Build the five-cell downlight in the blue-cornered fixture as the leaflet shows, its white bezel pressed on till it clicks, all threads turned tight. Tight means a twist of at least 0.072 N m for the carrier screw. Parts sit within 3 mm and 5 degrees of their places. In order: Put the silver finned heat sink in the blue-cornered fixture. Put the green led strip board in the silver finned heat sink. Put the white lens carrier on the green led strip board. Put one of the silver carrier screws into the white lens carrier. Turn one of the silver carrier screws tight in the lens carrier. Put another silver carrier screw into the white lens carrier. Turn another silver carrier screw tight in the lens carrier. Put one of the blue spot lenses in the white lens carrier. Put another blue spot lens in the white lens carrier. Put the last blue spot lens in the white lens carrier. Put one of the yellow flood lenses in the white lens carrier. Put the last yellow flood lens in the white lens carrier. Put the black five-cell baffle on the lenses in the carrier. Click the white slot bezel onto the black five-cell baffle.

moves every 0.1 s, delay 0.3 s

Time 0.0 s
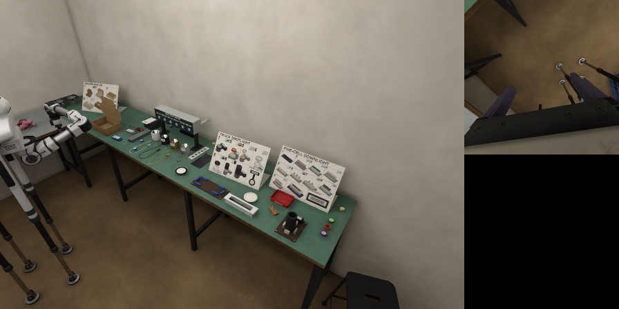C535 R167766705499600500557500418110e245720659

hold
R500497500
R500490500e500491500
R500482500e500482500
R500477500e500477500
R500476500e500477500
R500478500e500478500
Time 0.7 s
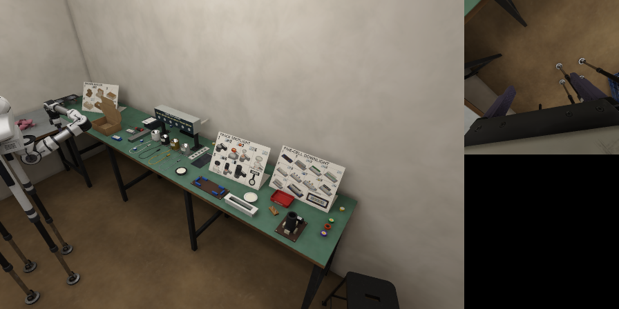C535 R167761705499600500557500418110e245716659

R500483500e500481500
R500492500e501489500
R500498500
hold
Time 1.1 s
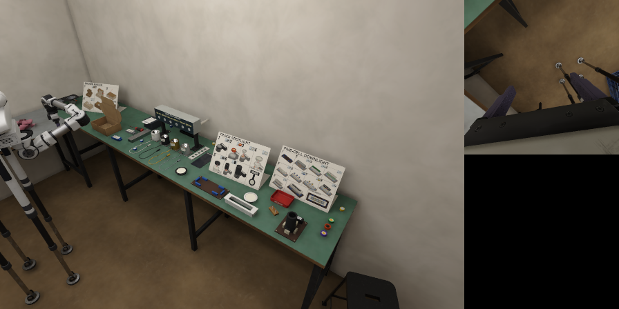C535 R167752705499600500557500418110e245707659

hold
hold
hold
B503500499
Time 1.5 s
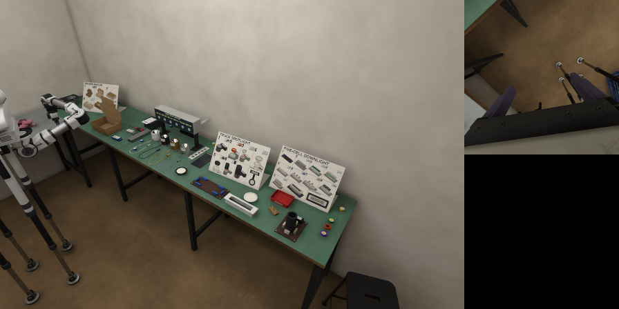C535 R167751705499600500557500418110e245706659

B509499498
B517498497
B525497496
B532496494
B539495493
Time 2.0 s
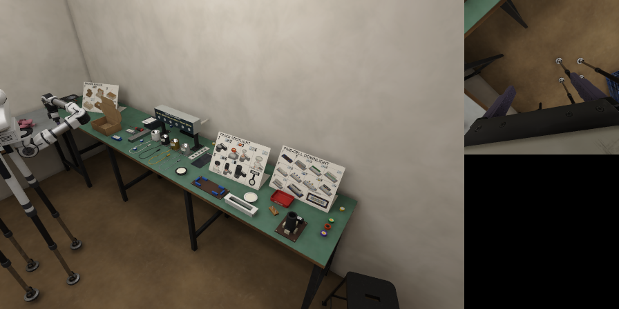C535 R171751706500600500557500418110e248706660

B545494492
B551493491
B556492490
B560492489
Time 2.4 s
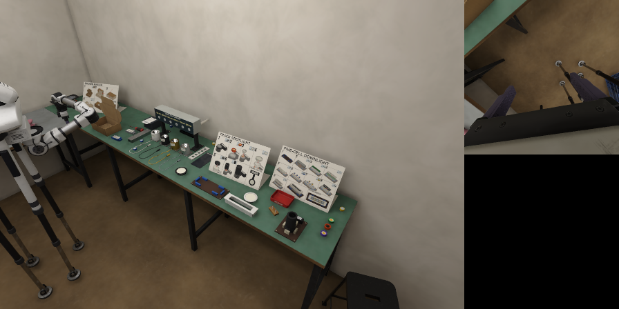C535 R188751713500600500555500417110e265706665

B564492488
B567491488
B569490487
B571490487
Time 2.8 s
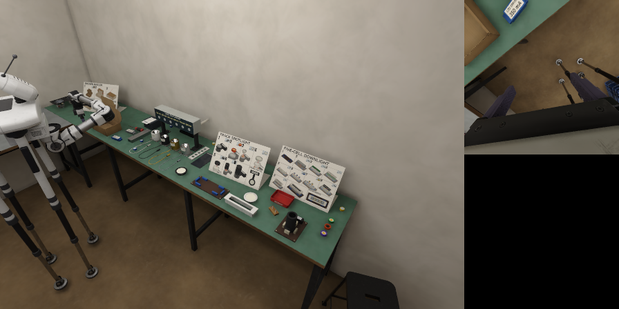C535 R217751722499600500552500415110e291706672

B571491487
B571491487
B569491487
B567491488
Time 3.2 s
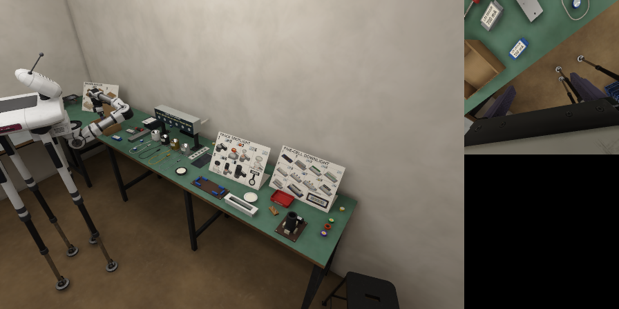C535 R250751733499600500549500413110e323706680

B565491488
B562491489
B557492490
B551493491
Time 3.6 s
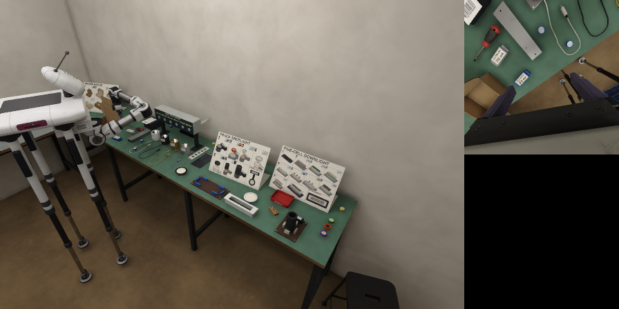C535 R283751741499600500546500411110e353706685

B546494491
B540495492
B533496494
B526497496
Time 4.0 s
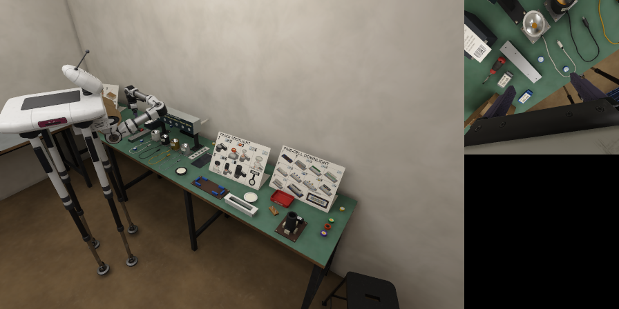C535 R309751747499600500543500410110e377706689

B518498497
B511499498
hold
hold
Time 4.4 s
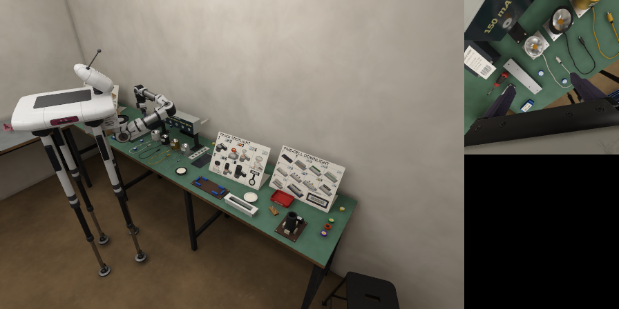C535 R322752750499600500542500409110e390706691

hold
hold
hold
R491514506500495500464
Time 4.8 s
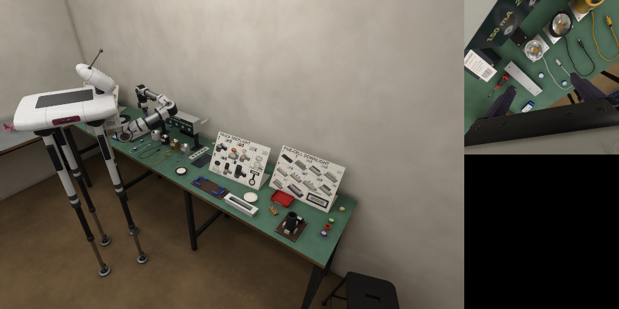C535 R323751750499600500542500409110e391706691

R482529512500489500500
R477538516500486500500
R476540517500485500500
R475540516501486500500
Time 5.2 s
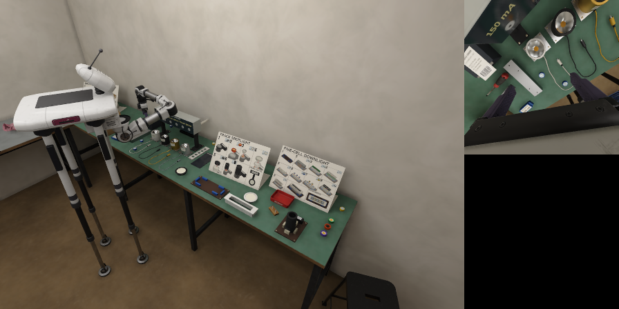C535 R319757753499600500549500413110e389709695

R474540515501486500500
R473540515500486500500
R474539514500487500500
R478533511501489500500
